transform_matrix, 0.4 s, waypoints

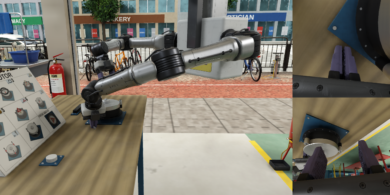R 420 -325 163, -5 39 -92, -99 -13 0, 60. L 592 -110 18, -5 -36 -93, -99 13 0, 3. Base. Camera 886 799 399, -52 -81 -27, -84 54 -1
right matrix: 0.121 -0.991 -0.050 0.420 -0.911 -0.131 0.391 -0.325 -0.394 -0.002 -0.919 0.163; gripper: 0.060
left matrix: -0.125 -0.991 -0.049 0.592 -0.922 0.134 -0.364 -0.110 0.368 0.000 -0.930 0.018; gripper: 0.003
base: 0.000 0.000 0.000

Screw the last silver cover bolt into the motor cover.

left matrix: -0.518 -0.844 -0.138 0.579 -0.815 0.536 -0.220 -0.107 0.259 -0.001 -0.966 0.089; gripper: 0.000
